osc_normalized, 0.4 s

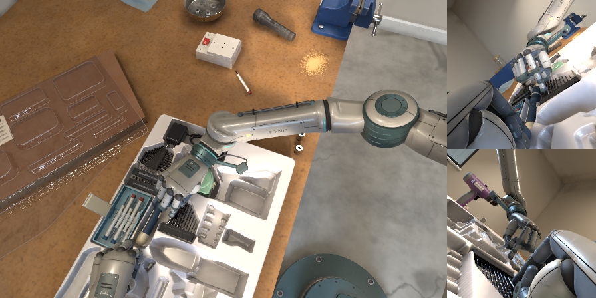R 638 92 75, 8 65 -75, 7 75 66, 0, tips 21 45 80, 18 50 119, 6 37 88, -8 32 78, -20 32 71. L 645 204 78, 21 -40 -89, -39 80 -45, 0, tips 22 -45 80, 18 -46 118, 6 -36 86, -9 -32 78, -20 -32 71. Camera 440 162 738, 25 -36 -90, -84 -54 -2

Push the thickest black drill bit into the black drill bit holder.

[0.002, 0.008, -0.040, 0.000, 0.000, 0.000, 1.00, 0.000, 0.000, 0.000, -0.002, -0.009, -0.003, 0.000, 0.000, 0.000, 0.000, 0.000, 0.000, 0.000, 0.000, 0.000, 0.000, 0.001, 0.000, 0.000, 0.000, 0.000, 1.00, 0.000, 0.000, 0.000, 0.000, 0.000, 0.000, 0.000, 0.000, 0.000, 0.000, 0.000, 0.000, 0.000, 0.000, 0.000]
